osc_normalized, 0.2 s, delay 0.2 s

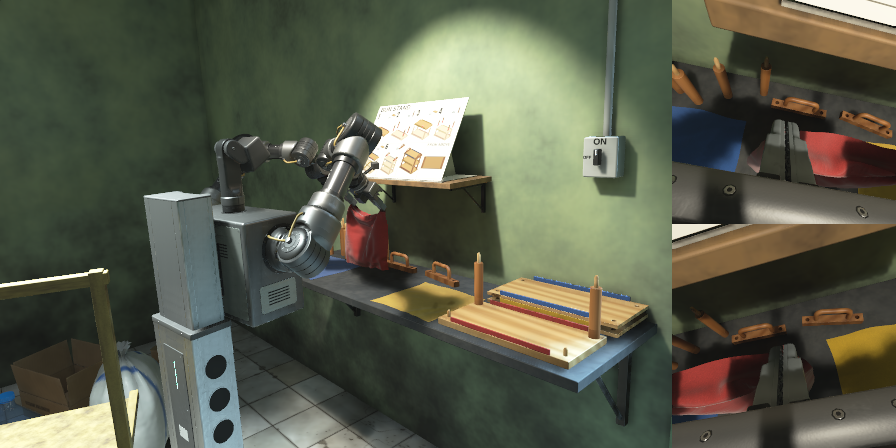R 628 -51 1089, 71 -11 -70, -16 -99 0, 2. L 655 114 1091, 71 -11 -70, -16 -99 0, 2. Base. Camera -683 -1139 1368, 69 70 -19, 70 -71 -6

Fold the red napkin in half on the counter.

[0.000, 0.000, 0.000, 0.000, 0.000, 0.000, 0.98, 0.000, 0.000, 0.000, 0.000, 0.000, 0.000, 1.00, 0.000, 0.000, 0.000]
